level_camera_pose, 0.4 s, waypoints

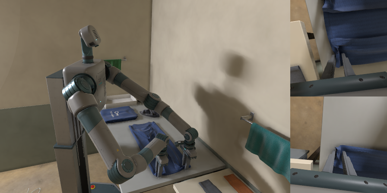R 103 885 950, -2 100 7, -34 -7 94, 24. L 286 885 1018, -2 100 8, -33 -8 94, 24. Base. Camera 900, 1 36 93, 100 -2 0
R526721487498600507466493594024 L572721504498600508467492594024 B500500500

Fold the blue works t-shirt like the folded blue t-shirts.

R525722489498600506466493594016 L571722506498600507467493594016
